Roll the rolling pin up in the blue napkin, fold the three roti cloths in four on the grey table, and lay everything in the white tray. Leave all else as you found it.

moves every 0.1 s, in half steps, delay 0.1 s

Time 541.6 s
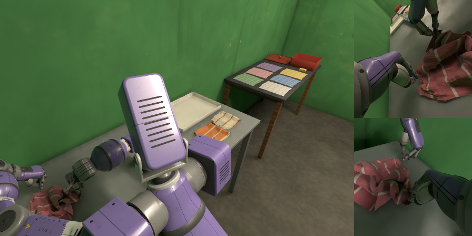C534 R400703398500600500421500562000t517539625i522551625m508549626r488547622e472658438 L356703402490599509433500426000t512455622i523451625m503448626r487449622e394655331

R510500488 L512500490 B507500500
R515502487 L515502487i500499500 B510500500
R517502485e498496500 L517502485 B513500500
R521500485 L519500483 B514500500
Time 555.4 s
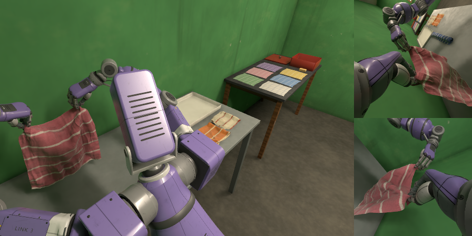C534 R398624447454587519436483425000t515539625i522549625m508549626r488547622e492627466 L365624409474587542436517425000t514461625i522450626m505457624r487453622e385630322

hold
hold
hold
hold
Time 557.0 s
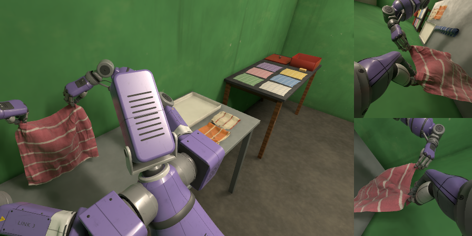C534 R389624454449583524436482425000t515539625i522549625m508549626r488547622e488628464 L357624416468583546436517425000t514460625i522450626m505457624r487453622e385630327

R471502527508500506500 L471500525508498506500
R471500525506500506500 L471502525508498506500
R473502523506502506500 L471502523506498506500
R473502523506502506500 L473502523506498508500e503490516
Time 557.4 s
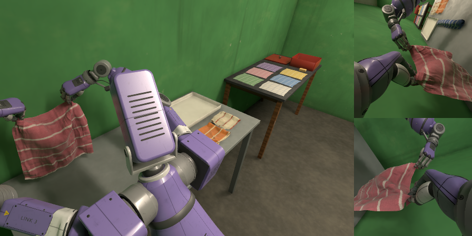C534 R383624460446579527437483424000t515539625i522549625m508549626r488547622e485627462 L350625421464579550437518425000t514460625i522450626m505457624r487453622e386630332

R479502521506502506500 L479500519e506490512
R483500515504502506500 L483500515504498504500e503498514
R488500512 L488500510502498504500e502498512
R492500508502500502500 L490500508502500504500
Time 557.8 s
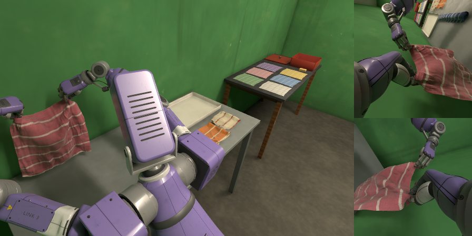C534 R379625463443576531437483425000t515539625i522549625m508549626r488547622e482628461 L346625425461577551437518425000t514460625i522450626m505457624r487453622e386629336

R496500502 L496500504502500502500
hold
hold
hold
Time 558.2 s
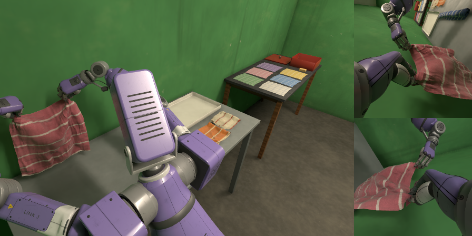C534 R378625464442576531437483425000t515539625i522549625m508549626r488547622e481627460 L345625426459575552437517425000t514460625i523450626m505457624r487453622e387629336

hold
hold
hold
hold
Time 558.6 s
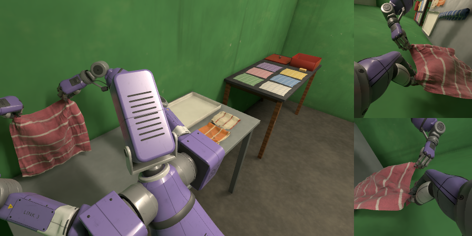C534 R378625464442576531437483425000t515539625i522549625m508549626r488547622e481627460 L345625425459575552437517425000t514460625i523450626m505457624r487453622e387629336

R502506498 L504504496498500498500
R506510494 L506510494
R514518491496500498500 L512518488496502496500
R521524485494500494500 L519522483496502494500
R525528479494498494500 L525524477494502494500
